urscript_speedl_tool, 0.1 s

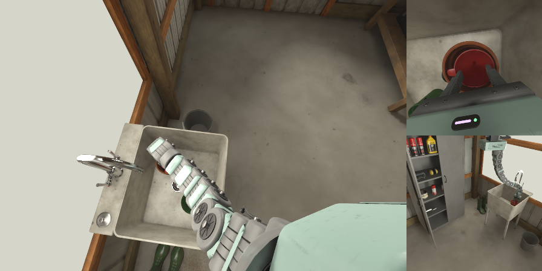R -218 1034 238, 1 100 -1, 2 1 100, 64. Base. Camera 1734, 0 93 36, 100 0 0

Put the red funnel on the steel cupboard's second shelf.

speedl(in_tool([0.002, 0.001, 0.024, 0.00, 0.00, 0.00]), a=5)
rq_move(15)
set_base([0.000, 0.000, 0.00])
